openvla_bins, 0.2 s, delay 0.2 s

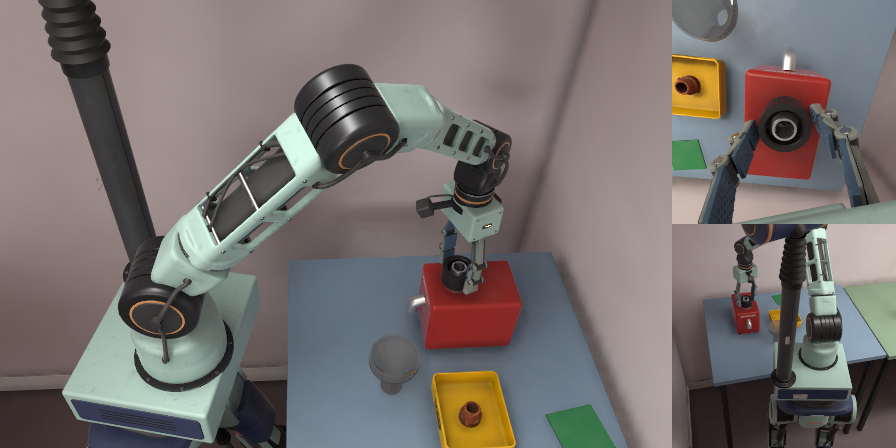R 227 82 1158, 1 72 70, -42 -63 65, 68. Base. Camera 1049, 0 -72 -70

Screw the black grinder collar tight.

128 128 128 128 128 128 41 128 128 128
